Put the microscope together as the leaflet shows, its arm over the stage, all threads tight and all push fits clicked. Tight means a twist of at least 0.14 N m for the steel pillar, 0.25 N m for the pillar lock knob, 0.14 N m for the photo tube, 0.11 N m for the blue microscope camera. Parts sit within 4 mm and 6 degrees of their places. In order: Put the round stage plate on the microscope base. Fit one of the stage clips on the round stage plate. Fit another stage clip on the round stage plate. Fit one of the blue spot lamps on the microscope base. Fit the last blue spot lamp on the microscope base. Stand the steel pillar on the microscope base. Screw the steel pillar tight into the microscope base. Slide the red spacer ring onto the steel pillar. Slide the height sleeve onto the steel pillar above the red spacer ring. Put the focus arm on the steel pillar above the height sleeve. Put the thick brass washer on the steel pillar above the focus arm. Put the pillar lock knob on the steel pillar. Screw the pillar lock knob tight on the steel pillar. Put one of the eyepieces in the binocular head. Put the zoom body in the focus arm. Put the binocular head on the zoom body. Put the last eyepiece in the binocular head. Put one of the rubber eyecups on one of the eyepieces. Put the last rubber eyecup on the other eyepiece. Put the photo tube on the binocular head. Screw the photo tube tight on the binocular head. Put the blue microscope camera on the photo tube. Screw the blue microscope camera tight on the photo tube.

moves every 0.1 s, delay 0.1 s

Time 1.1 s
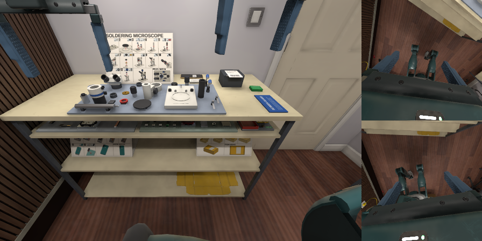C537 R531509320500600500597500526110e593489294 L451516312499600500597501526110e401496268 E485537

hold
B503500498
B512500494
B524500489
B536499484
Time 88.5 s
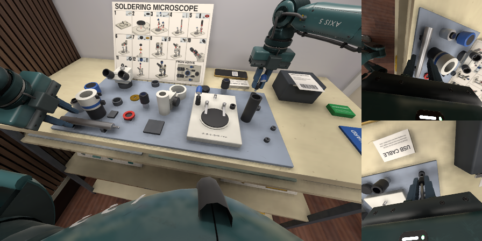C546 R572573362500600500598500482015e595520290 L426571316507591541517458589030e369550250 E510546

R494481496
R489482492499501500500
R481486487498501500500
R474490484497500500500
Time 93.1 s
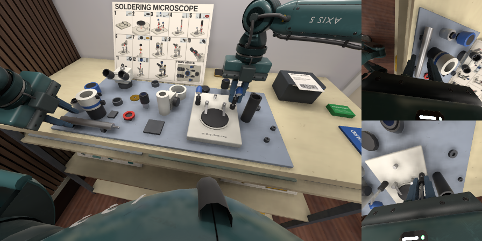C546 R544572338499600493598499481015e596514287 L426571317507591541517458589030e369550250 E510546

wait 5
R500501500
hold
R500502500
hold
hold
hold
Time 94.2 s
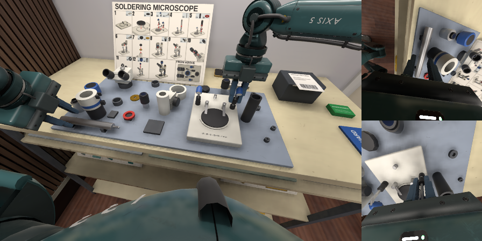C546 R544572338499600493598500481015e596514287 L426571317507591541517458589030e369550250 E510546

R500500500
R500501500
hold
R500502500
hold
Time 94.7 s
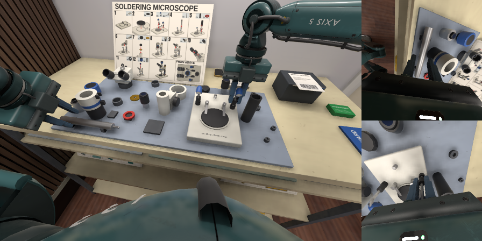C546 R544573338499600493598500481015e596514287 L426571317507591541517458589030e369550250 E510546

R500502500
hold
R500501500
hold
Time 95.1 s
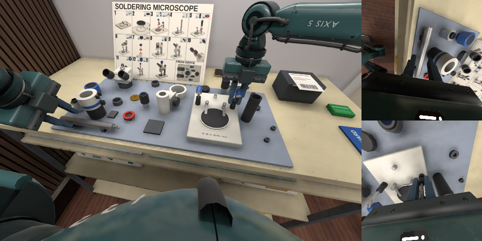C546 R544574338499600493598500481015e596514287 L426571317507591541517458589030e369550250 E510546

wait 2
R500501500
R500503500
R500504500
R500504500
R500504500
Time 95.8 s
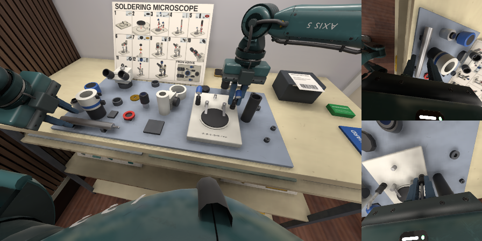C546 R544574338499600493598500481015e596515287 L426571317507591541517458589030e369550250 E510546

R499504500
R499505500
R500505500499500500500
R500506500
hold
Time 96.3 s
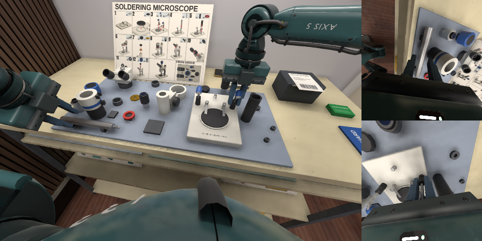C546 R544575338499600493598500481015e596515288 L426571317507591541517458589030e369550250 E510546

R500507499
R500500501500500500500
hold
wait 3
R500501501500500500514
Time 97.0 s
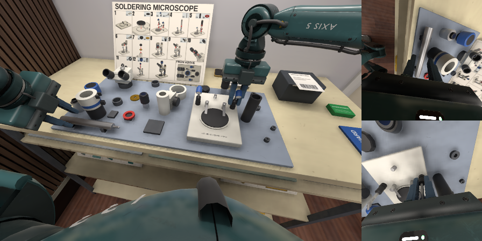C546 R544575338499600492598500481015e596515287 L426571317507591541517458589030e369550250 E510546

R500501501500500500509
hold
R500500500
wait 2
R500499500 L500501500
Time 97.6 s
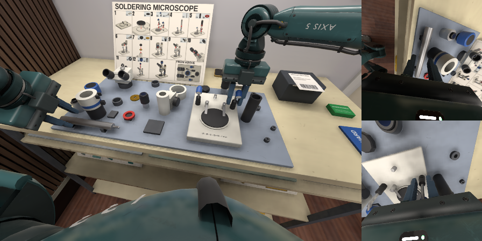C546 R544575338499600492598500481024e596515288 L426571317507591541517458589030e369550250 E510546

R500495500e500495500 Le500497497
R500490500e500489500 Le500493495
R500487499e500486500 Le500491494
R500487499e500487500 Le500491494
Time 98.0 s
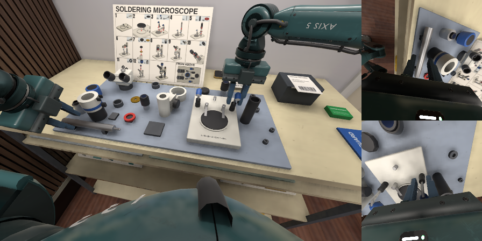C547 R542573336499600492598500481024e593514284 L423572314507591541517458589030e366550247 E510546

R500489500e500489500 L500500501e500491495
R500493501e500493500 L500499501e500494497
hold
R500500500
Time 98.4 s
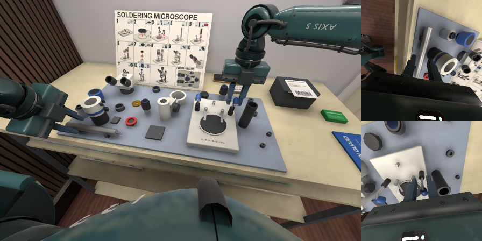C546 R542571338499600492598500480024e593512286 L424574318507591541518458589030e366548248 E510546

hold
hold
R500498500 L500500500500500500503
R499495500 L500501501
R499491500 L500503502500500500495
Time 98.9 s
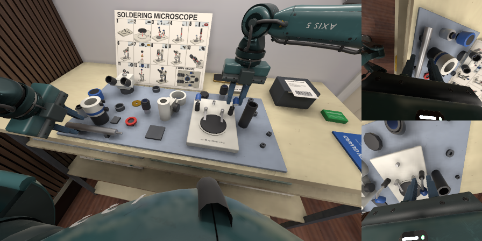C546 R542571338499600492598500480024e593511286 L424574318507591541518458589033e366548248 E510546

R499488501 L501503503
R499485501 L501503503
R500482501 L501504504
R502482501 L500506503
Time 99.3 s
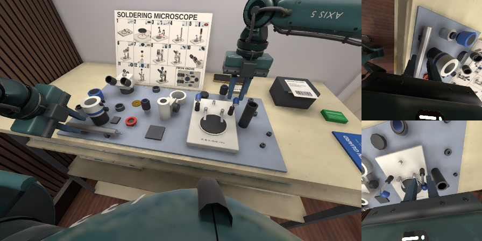C546 R542565338499600492598500480024e592510286 L424576319507591541518458589028e366548249 E510546

R503484499501500500516 L500506503
R505485496502500500500 L500506503
R506485493503500500500 L501505503
R507487490503499499500 L501505503
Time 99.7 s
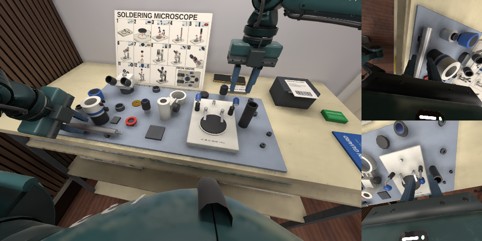C546 R543558337499600494598500480038e593507284 L424578320507591541518458589028e366547249 E510546

R508489490503500499500 L501505502
R508491491502500499500 L500504502
R506492492502500500500 L500504502
R504495494
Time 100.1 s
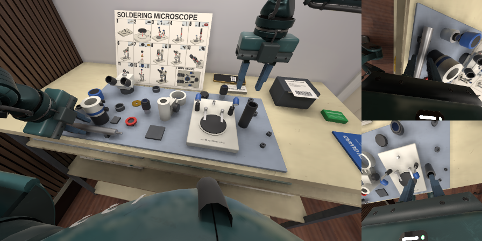C546 R547553333500600499598500481040e598504280 L424580321507591541518458589028e365547250 E510546

R502497496501500500500 L500502501
R501498497
hold
hold
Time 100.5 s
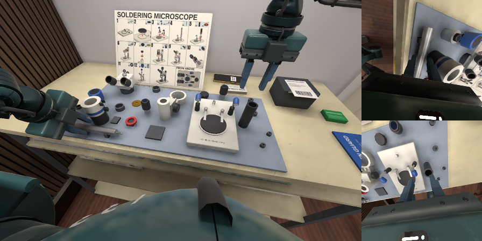C546 R547552331500600500598500481040e600503277 L424581322507591541518458589028e365546250 E510546

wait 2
L500501500
L500502501
L499504501
L499504501
L500504501
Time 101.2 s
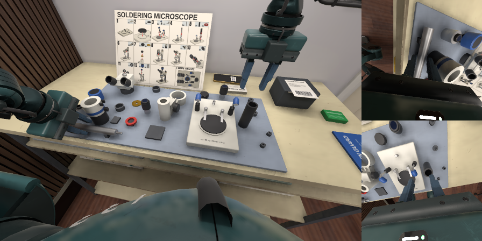C546 R547552331500600500598500481040e600503277 L424582322507591541518458589028e365546250 E510546

L500504501
L500503501
hold
L500500500
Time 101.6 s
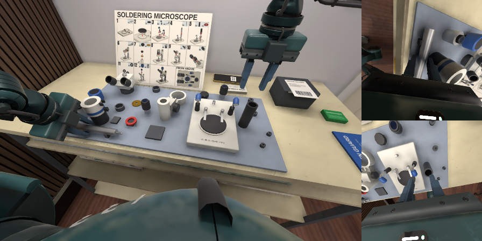C546 R547552331500600500598500481040e600503277 L424584322507591541518458589028e365546250 E510546

hold
hold
L500500501
L500500501500500500472
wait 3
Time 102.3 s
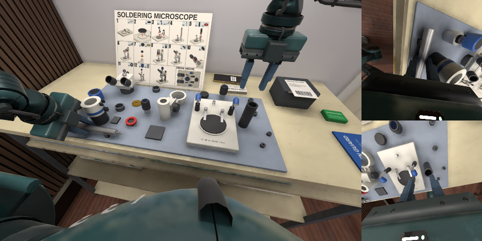C546 R547552331500600500598500481040e600503277 L424584323507591541518458589022e365546250 E510546

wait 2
L500497500
L500495499
R500500500 L500491498
L501489497
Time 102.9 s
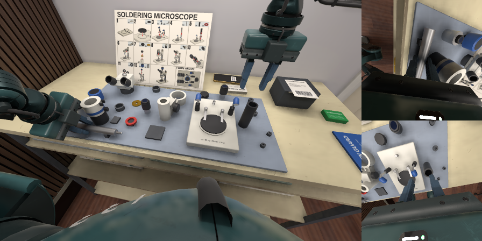C546 R547552331500600500598500481040e600503277 L424583322507591541518459589021e365546250 E510546

L500490497
L499491497
L499490497
L500491498
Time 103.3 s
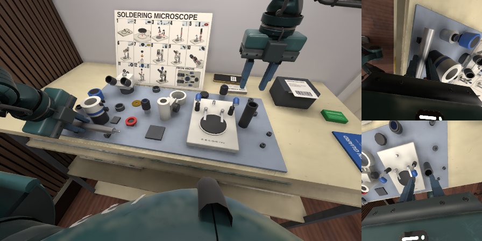C546 R547552331500600500598500481040e600503277 L424579321507591541518459589021e365546250 E510546

L500495499
hold
hold
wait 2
R500498500e499495499 L500497500
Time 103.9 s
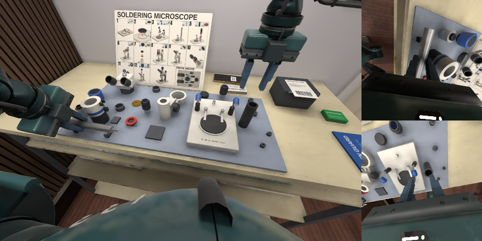C546 R547552331500600500598500481040e600503277 L424577321507591541518459589021e365546250 E510546

R500493500e499490499 L500492500500500499500e500496500
R500486500e499485499 L501485500e500490500
R500481500e500481500 L501478499e500484501
R501475500e500478500 L500473499e500478501
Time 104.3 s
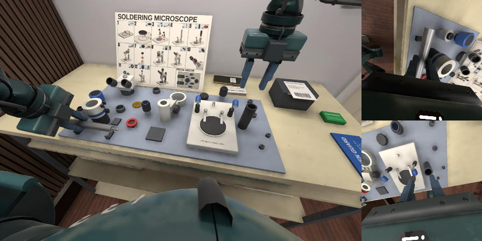C546 R544552332500600500598500481040e597503278 L421578320507591541517459589021e363547249 E510546

R501475499e500477500 L500474500e500477501
R500477499e500478500 L500476500e500478501
R500479500e499479500 L500478500e500479500
R500480500e499480500 L500479499e500481500
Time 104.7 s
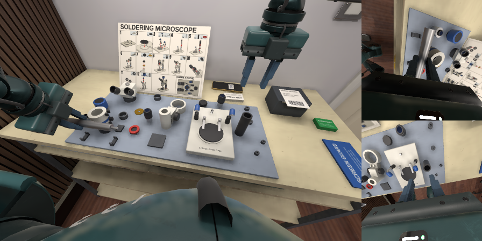C546 R548550335500600500598500483040e601501282 L424575322507591541516459590021e367546251 E510546

R500482500e500481500 L500480499e500482500
R500482500e500481501 L500480500e500481499
R500480500e500480500 L500479500e500480500
R500480500e500481500 L500480500e500481500
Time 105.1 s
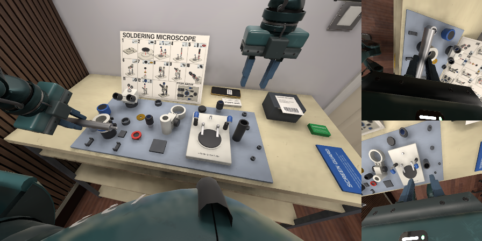C545 R551548330500600500598500481040e603499275 L428573319508591541517459589021e370544248 E510546

R500481499e500482500 L501481499e500482500
R501482499e500482500 L501481500e500482500
R501486500e501483500 L500484500e500483499
R500492500e501488501 L500490499e500488497
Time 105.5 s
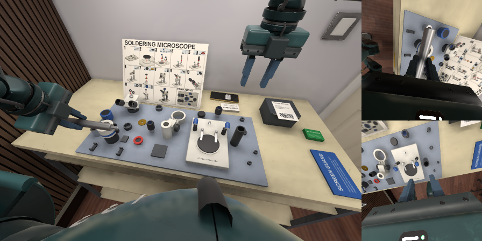C545 R547552333500600500598500482040e599503279 L423577321507591541517459590021e366548250 E510546

R500498500 L500496499
hold
hold
hold
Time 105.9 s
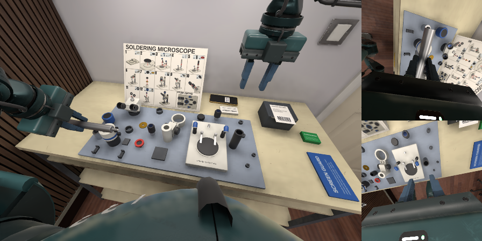C546 R549554334500600500598500481040e602504280 L426579322507591541517459590021e368548251 E510546

R500499499500500500505 L501498500
R499499499 L503498500500500498500
R498498498 L506498500500500497500
R497498497 L510497500500500495500
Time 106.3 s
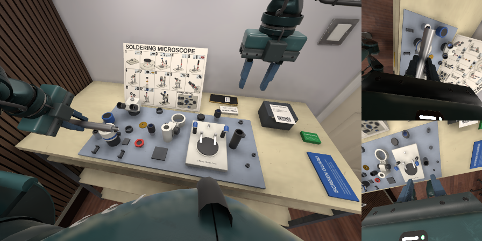C546 R549553334500600500598500481045e602504280 L427578322509591541516459590021e368548251 E510546

R497497496 L513497500499500493500
R495497496 L517497500499500492500
R494496496 L520497500499500490500
R494495495 L522496500499500489500
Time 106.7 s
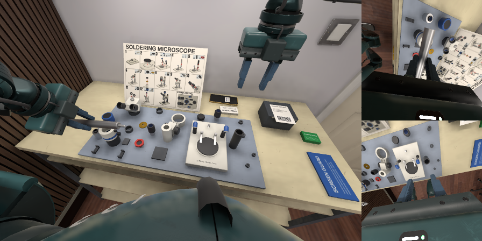C546 R547552332500600500598500481045e602503280 L433578322518590539512458590021e368547252 E510546

R494494494 L522495501498499488500
R494495494 L522495501498499488500
R494497495 L523496502498500488500
R494497494 L523496501499500488500
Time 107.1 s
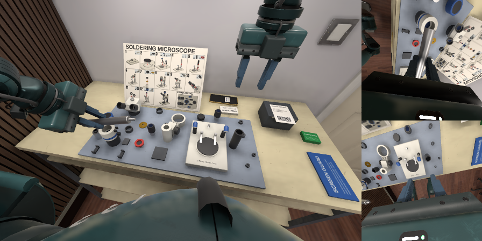C546 R545550330500600500598500481045e601502280 L443577323533587537504460591021e368545255 E510546

R494497494 L523496500499500488500
R494496494 L523495500499500488500
R494496495 L524495501498500487500
R493496495 L523494501498500487500
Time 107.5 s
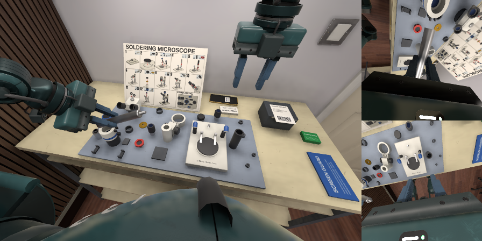C546 R542548327500600500598500481045e600501280 L453575324548581535497462592021e368543257 E510546

R493496495 L522493500498499488500
R493496495 L522492500499499488500
R493496495500499500500 L523493499499500488500
R493497495 L523496500498500488500
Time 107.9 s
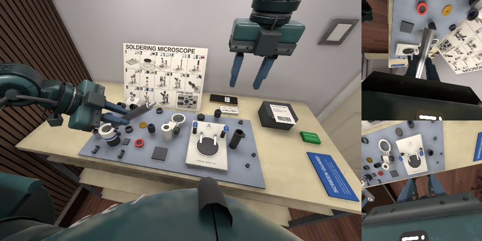C546 R539547325500600500598500482045e599500280 L463573324561572534489465593021e369541260 E510546

R493497496 L523498500498500488500
R493497496 L525499499499500487500
R492497496 L527500499499500487500
R492497497 L528502498498500488500
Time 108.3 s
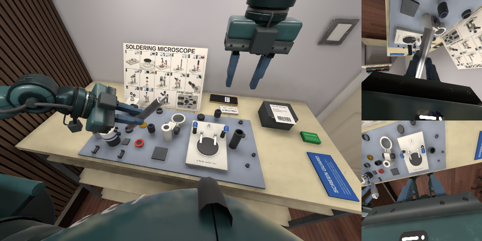C546 R536546323500600500598500482045e597498280 L474573324573560532483471594021e370539265 E510546

R492498497 L528504497498499488500
R492498497e494494500 L528504497499499488500
R492498497 L528504497499500488500
R493499498 L527503498499500488500
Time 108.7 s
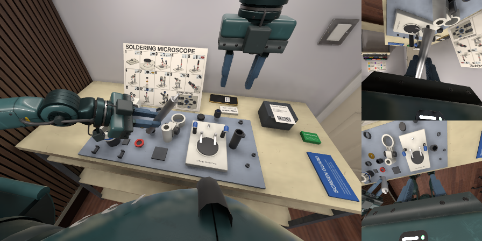C546 R532545322500600500598500482045e595497280 L486575323582548531478476595021e373536274 E510546

R493500498 L526504498498500489500
R492500498 L525503497498501489500
R492499498 L524502497499500489500
R492499498 L523502498499500490500
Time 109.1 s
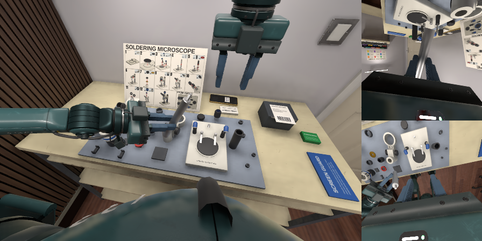C546 R529545321500600500598500482045e592496281 L497577322589535529475483595021e377540284 E510546

R492499498 L525502499499500489500
R491500499 L526501499499500488500
R491500499 L525501499498499488500
R491501498 L524501498499499488500
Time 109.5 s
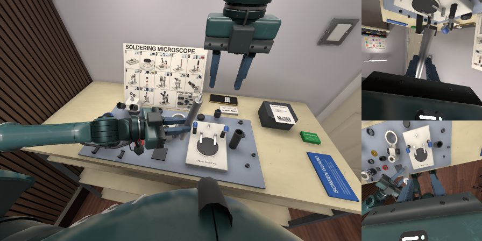C546 R525544321500600500598500482045e590495282 L508578322594521529473490596021e383557289 E510546

R491500498 L524501498499499488500
R492500499 L521502498499499490500
R494500499 L518502499499499492500
R495500499 L514502499499500493500
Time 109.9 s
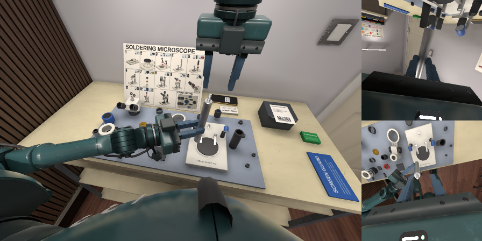C546 R522545320500600500598500482045e587495283 L518579321595507530470496595021e392577287 E510546

R496500499 L510501498499500494500
R498500499 L506500498500500496500
L503499499
hold
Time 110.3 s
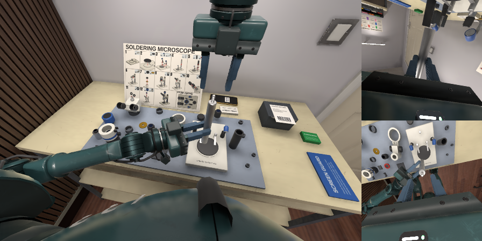C546 R520545320500600500598500482045e586495284 L522580321595500530470499595021e397586284 E510546

hold
R500503500500500500491
R500506500
R501509500
R501511500
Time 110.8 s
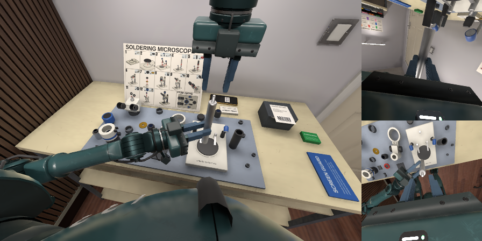C546 R520546320500600500598500482036e586495284 L522580321595500530470499595021e397587284 E510546

R500514500501501499500
R500516501e501502501
R500518500e502503502
R500518500e502505503
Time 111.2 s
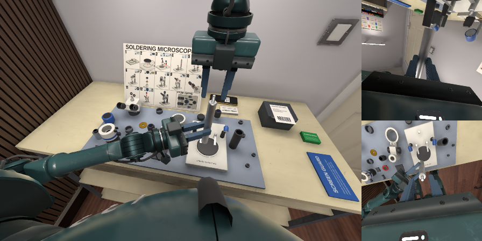C546 R521552320501600501598499481036e587497285 L522580321595500530470499595021e397587284 E510546

R500517501
R500516502
R500514501
R500512500
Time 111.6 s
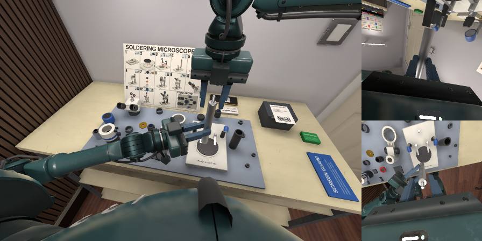C546 R521560321501600500598499481036e587500287 L522580321595500530470499595021e397587284 E510546

R501509499
R501506500
R500503500
hold
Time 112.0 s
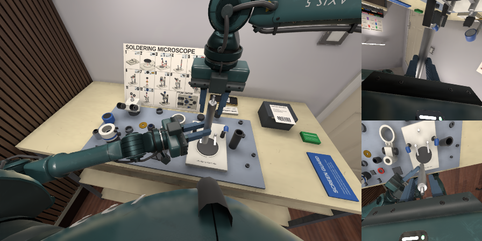C546 R521564321501600501598499481036e588502288 L522580321595500530470499595021e397587284 E510546

hold
R500500500
hold
R501500500500500501500
hold
R501500499500500501500
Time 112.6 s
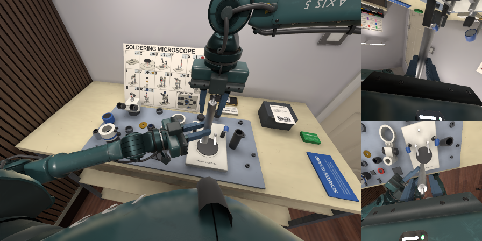C546 R521564321500600501598500481036e588502288 L522580321595500530470499595021e397587284 E510546

hold
hold
hold
R500500500500500500464
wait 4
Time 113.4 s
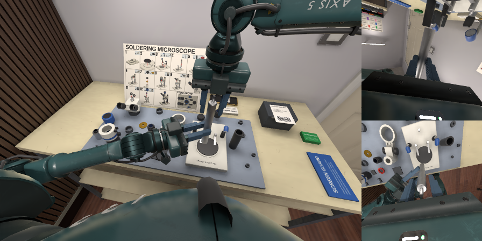C546 R521564321499600501598501481036e589502287 L522580321595500530470499595021e397587284 E510546

hold
hold
hold
hold
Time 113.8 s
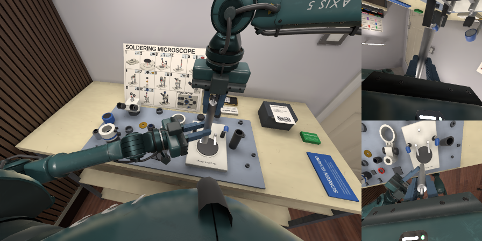C546 R521564321499600500598501481022e589502287 L522580321595500530470499595021e397587284 E510546

hold
L500500500500500500529
hold
hold
hold
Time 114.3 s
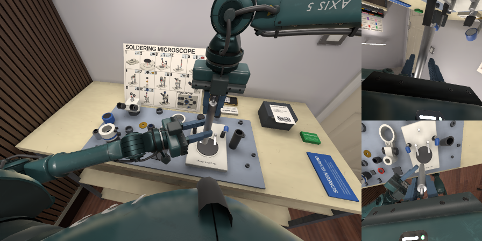C546 R521565321499600500598501481021e589502288 L522580321596500530470499596040e397586284 E510546

hold
hold
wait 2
L494500497
L488500495e489498489
